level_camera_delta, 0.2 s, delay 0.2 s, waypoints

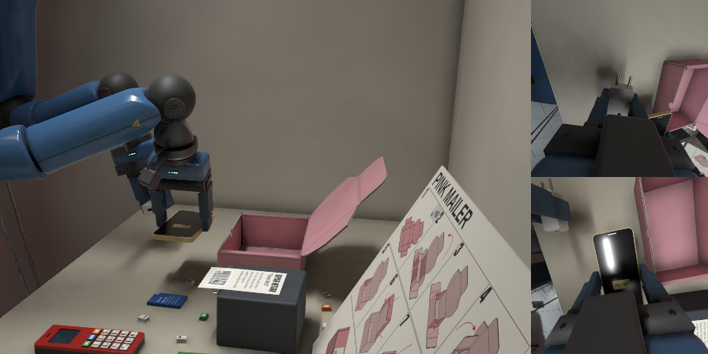R -130 329 1019, 5 95 30, 98 1 -18, 69. L -199 344 1160, 31 95 -3, 90 -30 -31, 37. Base. Camera 1233, 1 24 97, 100 -3 0

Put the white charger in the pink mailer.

R594494543501506500492 L502501499500500501492 B500500500
